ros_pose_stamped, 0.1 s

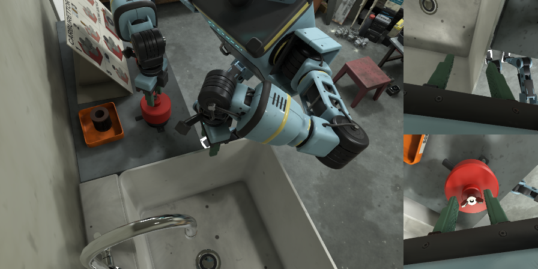R 486 32 123, -1 1 -100, -87 -50 0, 42. L 475 283 177, 0 0 -100, -34 -94 0, 54. Base. Camera 781 568 878, -37 -38 -85, -78 62 6
right_pose: {position: {x: 0.4859, y: 0.0320, z: 0.1226}, orientation: {x: -0.866, y: 0.501, z: 0.004, w: 0.002}}
right_gripper: {position: 0.0424}
left_pose: {position: {x: 0.4746, y: 0.2835, z: 0.1769}, orientation: {x: 0.985, y: -0.173, z: -0.002, w: 0.001}}
left_gripper: {position: 0.0540}
base: {forward: 0.0000, left: 0.0000, turn_left: 0.000}

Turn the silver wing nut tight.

right_pose: {position: {x: 0.4884, y: 0.0244, z: 0.1246}, orientation: {x: -0.866, y: 0.500, z: 0.005, w: 0.002}}
left_pose: {position: {x: 0.4747, y: 0.2835, z: 0.1769}, orientation: {x: 0.985, y: -0.173, z: -0.002, w: 0.001}}
base: {forward: -0.0001, left: 0.0000, turn_left: 0.000}
